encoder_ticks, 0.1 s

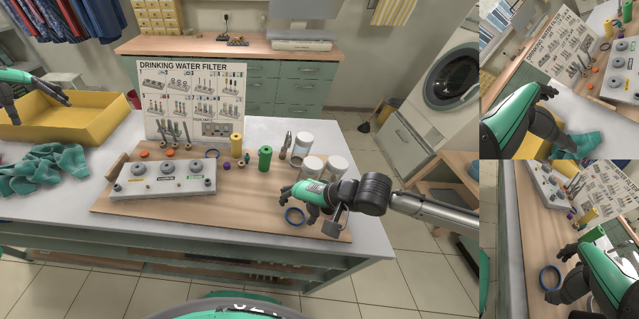R joints 54 67 -80 127 53 -43 16, 364 -119 904, -1 1 -100, 64 77 0, 71, tips 15 4 125, 24 90 126, 6 90 125, -10 40 66, -22 39 60. L joints 65 74 -38 51 98 -85 -57, 471 610 1112, 0 1 -100, -86 51 0, 96, tips 15 12 123, 21 -106 124, 4 -106 125, -13 -107 122, -28 -104 102. Torso joints 335. Base. Head 7 45. Camera 99 10 1392, 67 9 -74, 12 -99 -1
2666,2811,1136,3497,2655,1562,2233,71,15,4,125,24,90,126,6,90,125,-10,40,66,-22,39,60,2793,2887,1616,2630,3168,1083,1403,96,15,12,123,21,-106,124,4,-106,125,-13,-107,122,-28,-104,102,335,0,0,2048,2129,2559

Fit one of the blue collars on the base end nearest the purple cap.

2657,2808,1132,3484,2648,1573,2228,72,15,4,125,24,91,126,7,90,125,-10,40,65,-21,39,60,2793,2887,1616,2631,3168,1083,1403,96,15,12,123,21,-106,124,4,-106,125,-13,-107,122,-28,-104,102,335,0,0,2048,2130,2559
